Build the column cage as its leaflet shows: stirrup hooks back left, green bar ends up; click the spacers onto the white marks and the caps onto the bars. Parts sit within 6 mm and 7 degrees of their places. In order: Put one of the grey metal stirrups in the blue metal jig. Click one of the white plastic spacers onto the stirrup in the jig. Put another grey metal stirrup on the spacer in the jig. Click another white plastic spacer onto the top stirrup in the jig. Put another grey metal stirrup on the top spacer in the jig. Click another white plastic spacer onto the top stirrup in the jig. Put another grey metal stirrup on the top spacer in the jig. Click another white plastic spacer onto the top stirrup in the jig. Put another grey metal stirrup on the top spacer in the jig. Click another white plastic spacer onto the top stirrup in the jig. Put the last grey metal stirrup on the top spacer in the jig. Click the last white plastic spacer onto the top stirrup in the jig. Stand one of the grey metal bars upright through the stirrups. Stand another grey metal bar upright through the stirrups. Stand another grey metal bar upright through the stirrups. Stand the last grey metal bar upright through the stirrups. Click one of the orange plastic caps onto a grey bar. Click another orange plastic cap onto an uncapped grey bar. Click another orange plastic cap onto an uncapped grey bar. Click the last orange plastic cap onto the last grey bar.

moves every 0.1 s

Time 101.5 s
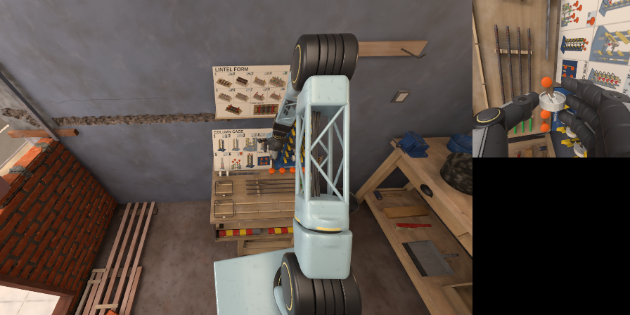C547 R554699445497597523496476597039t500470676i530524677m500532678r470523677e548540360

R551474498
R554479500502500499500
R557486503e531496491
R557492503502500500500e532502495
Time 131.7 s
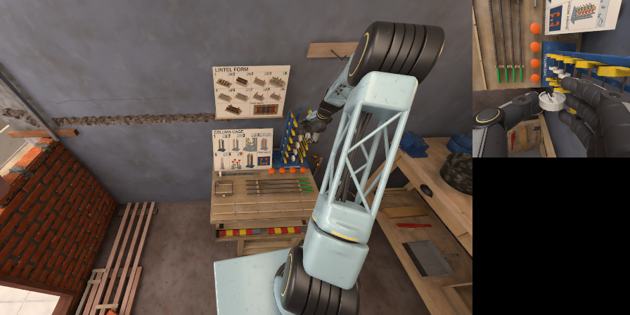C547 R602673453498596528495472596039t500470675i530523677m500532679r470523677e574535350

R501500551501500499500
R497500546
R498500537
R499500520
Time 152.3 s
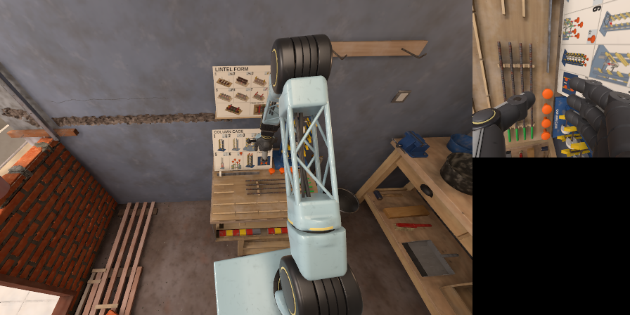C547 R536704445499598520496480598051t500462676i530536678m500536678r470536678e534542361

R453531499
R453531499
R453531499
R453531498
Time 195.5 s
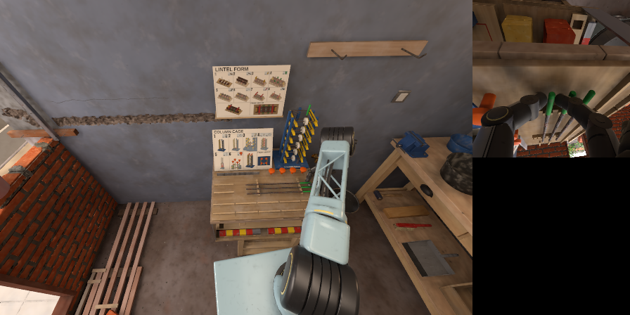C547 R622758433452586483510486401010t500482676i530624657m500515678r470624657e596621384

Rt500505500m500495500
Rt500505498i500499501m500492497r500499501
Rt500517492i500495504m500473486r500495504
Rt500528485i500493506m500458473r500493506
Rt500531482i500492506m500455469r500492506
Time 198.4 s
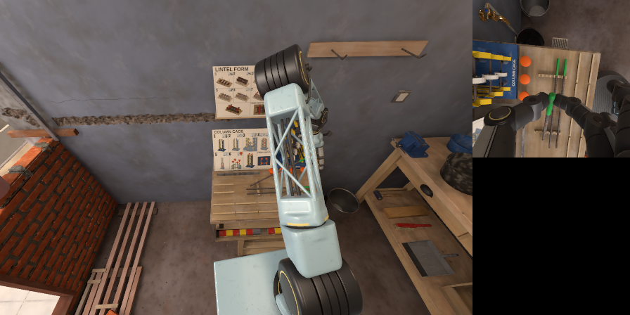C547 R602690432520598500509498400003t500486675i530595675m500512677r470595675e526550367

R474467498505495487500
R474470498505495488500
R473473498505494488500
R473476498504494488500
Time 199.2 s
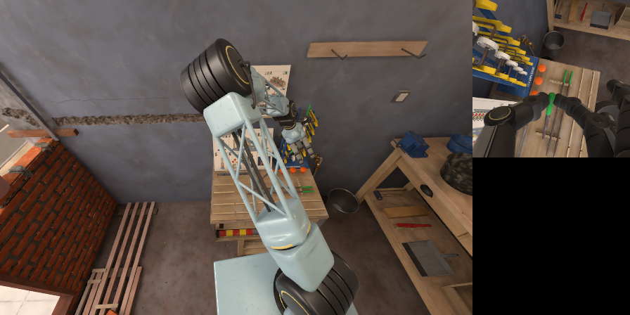C547 R582670430547587517524506403003t500486675i530595675m500512677r470595675e487543343

R467484497503494489500
R464485498503494488500
R462485497503494488500
R459486498503493488500
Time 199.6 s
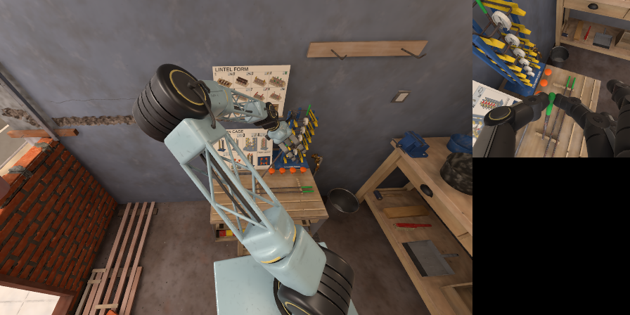C547 R565662429559576527535506407003t500486675i530595675m500512677r470595675e466551330

R457486498503493487500e448532461
R455486499503492486500
R453485500502492486500
R455483501502492487500
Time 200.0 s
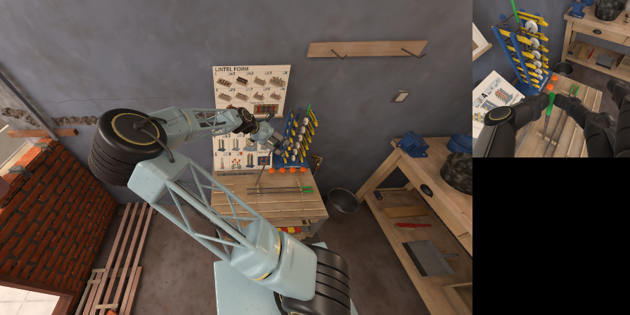C547 R547655429568563537547501412003t500486675i530595675m500512677r470595675e445564313

R463482504502492488500e463542464
R473479506501491490500e473535472
R483476509501492493500
R493471512501492495500
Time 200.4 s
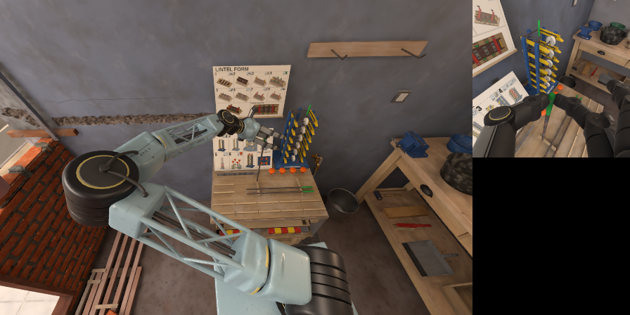C547 R535647432572552547557496418003t500486675i530595675m500512677r470595675e435577301

R504466515501493497500
R510461517500493499500
R514457518500493500500
R517454518500493500500
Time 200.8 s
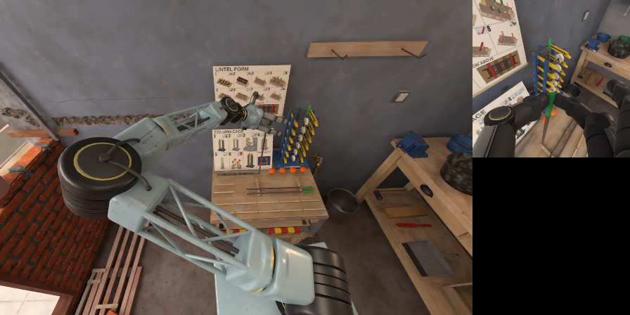C547 R536633438568550553564494423003t500486675i530595675m500512677r470595675e440566302

R519451519501493500500
R519450521501493500500
R519449521501493499500e533460505
R518449520501493499500e534461503
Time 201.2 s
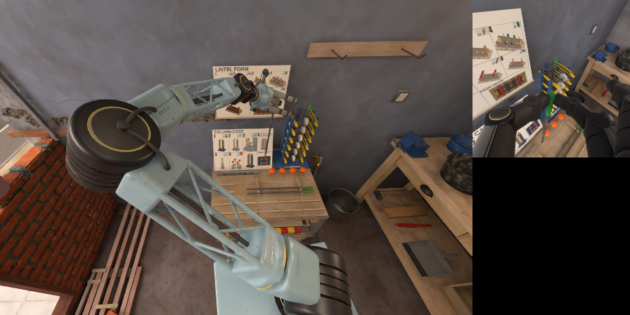C547 R545611447562550560572494431003t500486675i530595675m500512677r470595675e453549304

R516449519501493499500e535463501
R517448518501494499500
R516449519502495499500
R516449518502496500500
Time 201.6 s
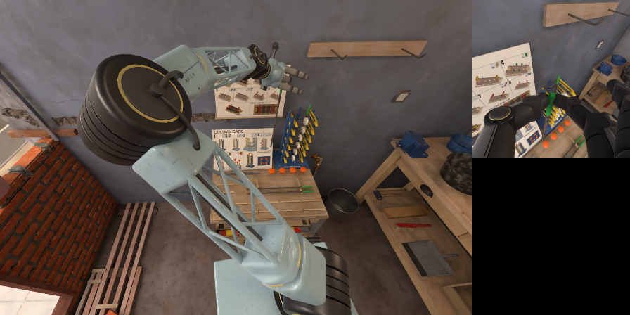C547 R551590456558548566577494437003t500486675i530595675m500512677r470595675e467535305

R516450518502497499500
R517451517502498499500
R518454517502499499500t500529484i500499501m500454468r500499501
R520457517502499499500
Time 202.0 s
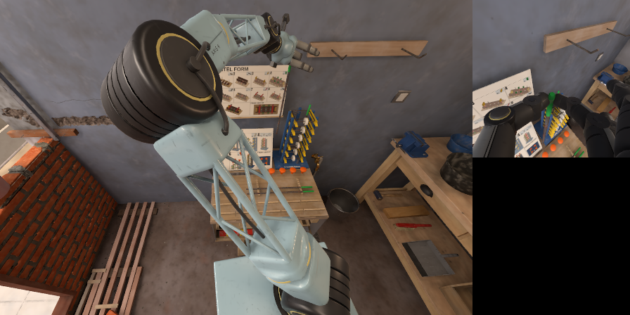C547 R558570463556547568579494439003t500486675i530595675m500512677r470595676e478528308

R523461517e525489512
R526465516502500499500e525490513
R528469515502500498500e524492513
R528473514502500498500
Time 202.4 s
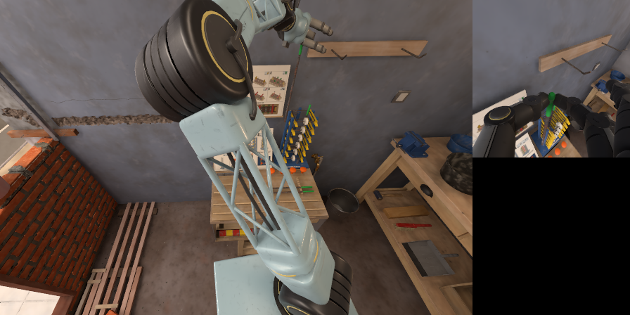C547 R568556470557545569579494439003t500486675i530594676m500512677r470594676e488524314

R529478513502500499500
R530482512502499499500
R529487510502499499500
R528490508
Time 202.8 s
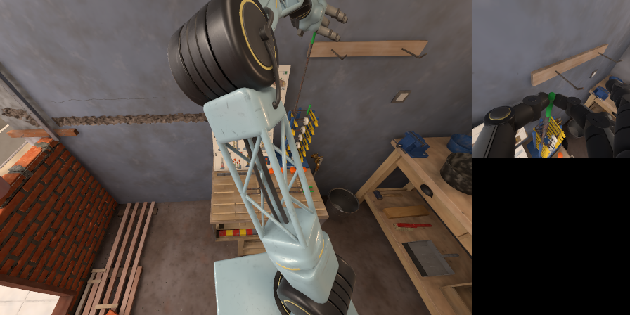C547 R581548475557543570579494439003t500486675i530594676m500512677r470594676e497522319

R524493507
R521495506501500499500
R518497505
R513499503
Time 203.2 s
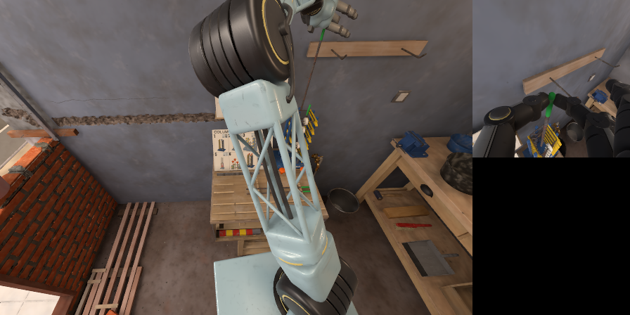C547 R590546478558541570579494439003t500486675i530594676m500512677r470594676e502522324

R509499502501500500500
R507499501
R503499500501500500500
R501500500
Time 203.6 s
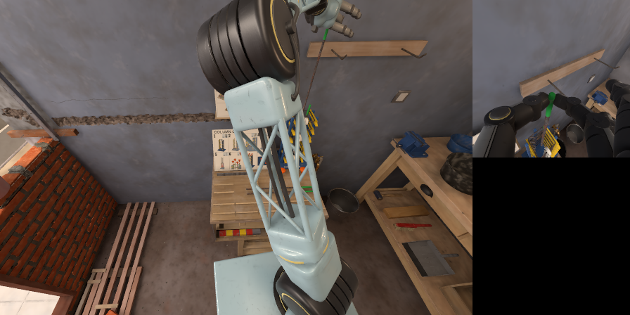C547 R593546479558541571579495439003t500486675i530594676m500512677r470594676e504521325

hold
hold
R501500500
R501501500
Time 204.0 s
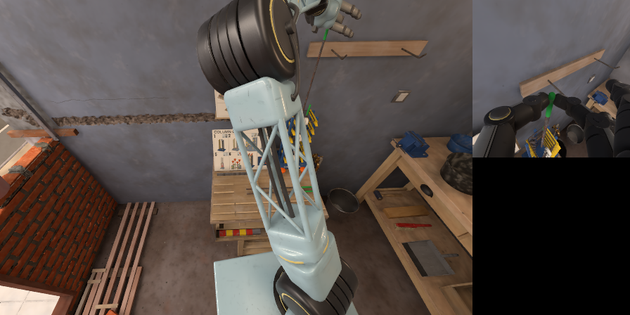C547 R593546479558541571579495439003t500486675i530594676m500512677r470594676e504522325

R501505501
R501509502
R502516503
R503522503
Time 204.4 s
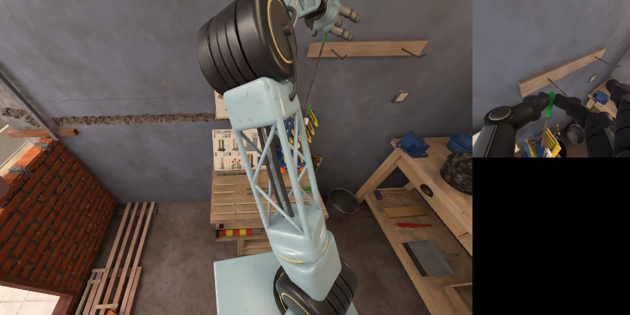C547 R593550480558541571579495439003t500486675i530594676m500512677r470594676e504523326

R504531503501499501500
R504539504
R504546504
R502552505
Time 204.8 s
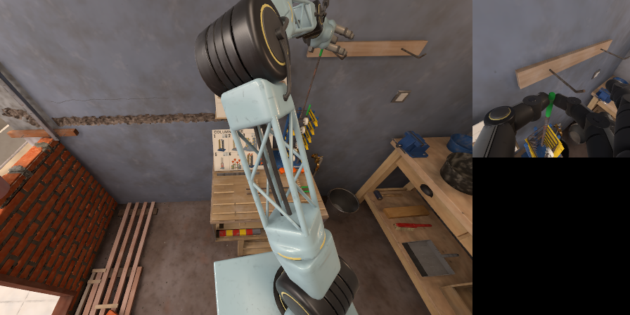C547 R595566482557541572580496440003t500486675i530594676m500512677r470594676e502525330

R502555504
R503557503
R504558503499498500500
R504558505499497501500
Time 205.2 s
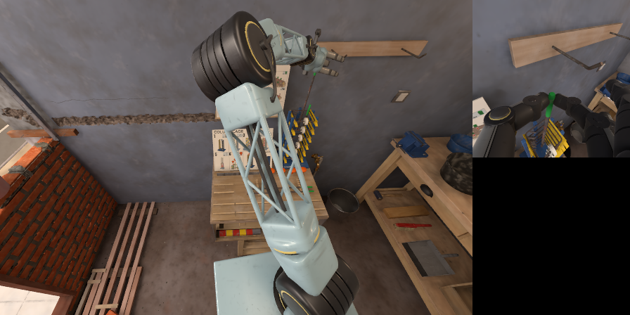C547 R596589483556541572580495440003t500486675i530594676m500512677r470594676e499532338

R504557506498496501500
R504557507498495501500
R503557508497493502500
R504555509497492502500e539500519
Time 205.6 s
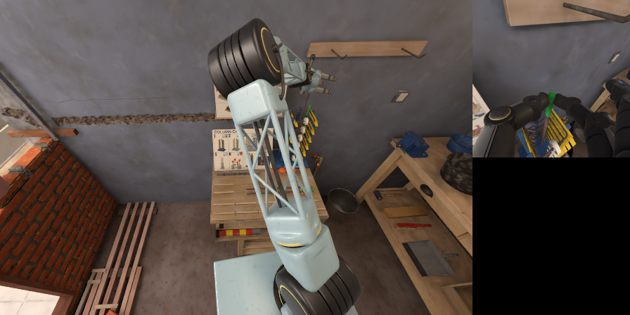C547 R598614486551544574584495446003t500486675i530594676m500512677r470594676e507535346

R505551509497491502500e542500518
R503549509497491503500e542502517
R502542508497492503500e540502515
R503534507497493502500e535503513
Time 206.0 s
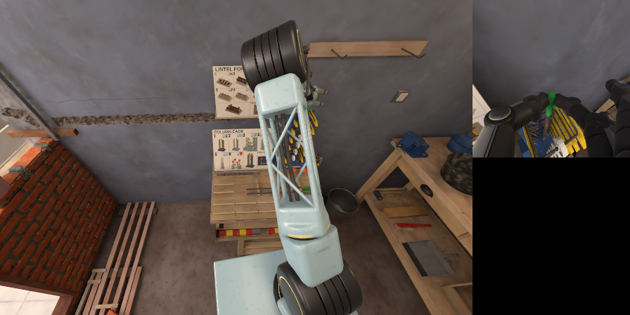C547 R599632490542548577589495455003t500486675i530594676m500512677r470594676e521537354

R503524505498494501500e528502509
R502518503499496501500e521502506
R500510501499497501500e514501503
R500505500e509500501
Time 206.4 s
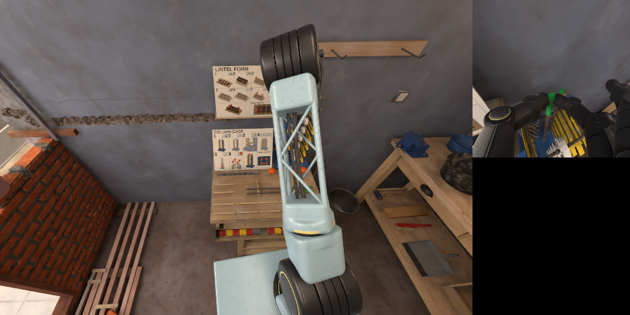C547 R600643492536550579592495461003t500486675i530594676m500512677r470594676e529539357

Re505499500
hold
hold
hold
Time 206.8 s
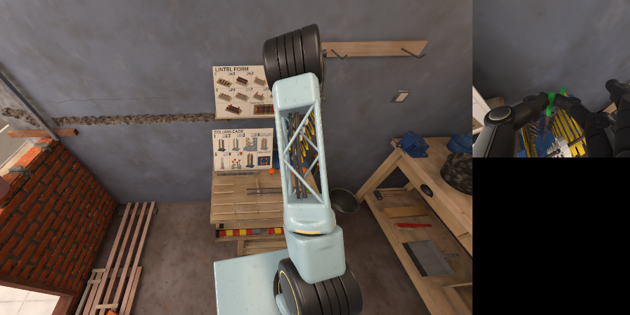C547 R600644492535551579592495462003t500486675i530594676m500512677r470594676e530538357

R499499500
R499500501
R498501502500500501500
R496501503501500501500
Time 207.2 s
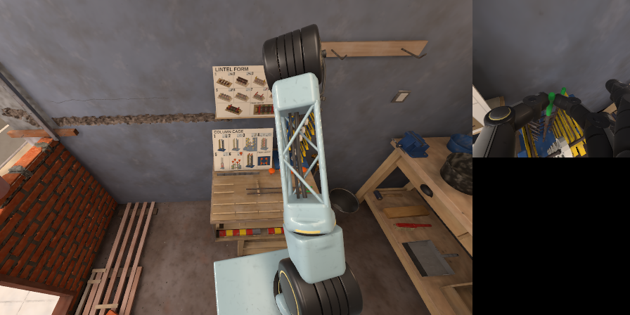C547 R599644493535551579592496462003t500486675i530594676m500512677r470594676e530539358

R494501505
R492501506
R491501507500500501500
R491501508
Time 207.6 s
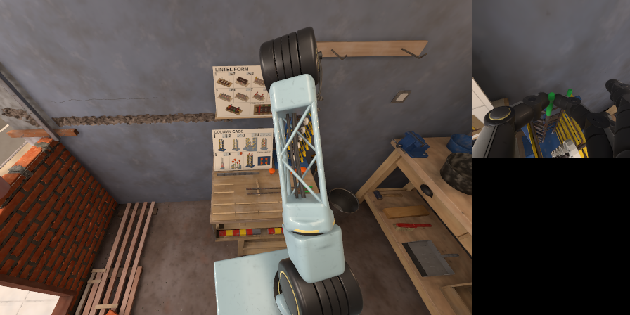C547 R596645495534551579592497462003t500486675i530594676m500512677r470594676e529540359

R491500508
R490500509
R491501508501500501500
R493503506
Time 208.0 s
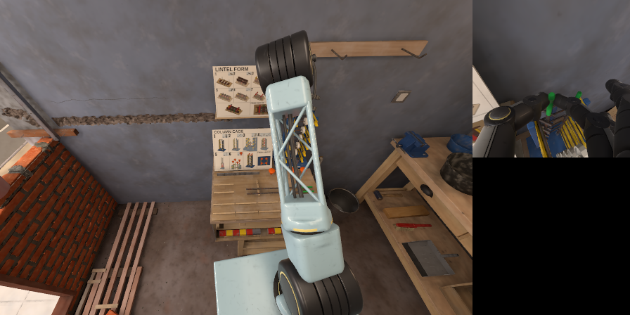C547 R592645499534551579592498462003t500486675i530594676m500512677r470594676e527542360

R496504504
R496505503
R498506501
R499507501
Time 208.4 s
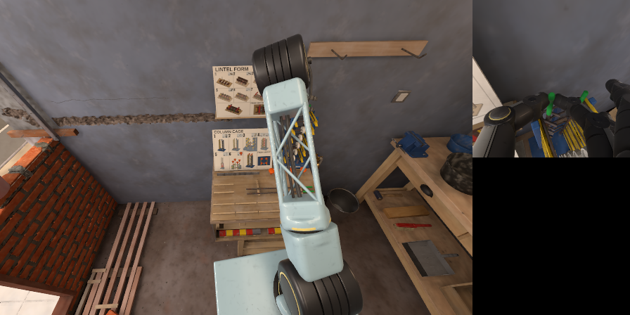C547 R591647500534551579592498462003t500486675i530594676m500512677r470594676e525544362

R500506500
R500505500
R500503499
R500502499
